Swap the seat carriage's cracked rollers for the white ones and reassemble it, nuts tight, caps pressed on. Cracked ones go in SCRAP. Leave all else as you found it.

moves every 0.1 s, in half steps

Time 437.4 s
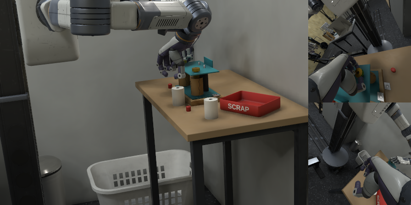C516 R508586623500600500439500579022t516521607i517572607m506544574r490540566l479539559e462528560 L522602745500600501565499576012t517473606i518435608m506456569r490460561l479460555e471536791

Re500506498 L501500502500380500500m500500497r500500497l500500498
L501500504499380498500
L499500504499382498500m500500497r500499497l500499498e426476581
L499500504499388498500
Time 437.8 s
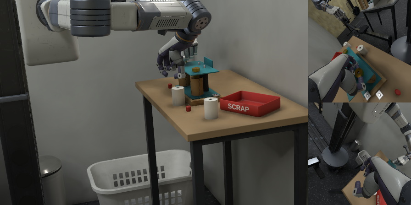C516 R508586623500600500439500579022t516521607i517572607m506544574r490540566l479539559e462529560 L523602746499600501493499600012t517472607i518435608m506456565r490459558l479459552e458533807

L497500503499394498500e451444542
L498502501500410498500m500499498r499499499l500500499
L498500501500428498500
L498500500500444500500
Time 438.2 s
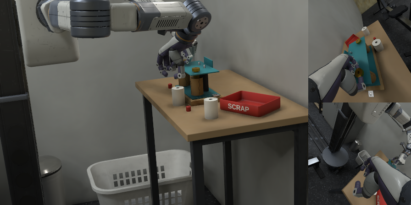C516 R508586623500600500439500579022t516521607i517572607m506544574r490540566l479539559e462529560 L522602746499600501441499581012t517472607i518435608m506455563r490458556l478459551e451523813

L498502500500450500500r500498499
L498502500500450500500
L498502500500450500500e508450481
L496502499500450500500e500494500
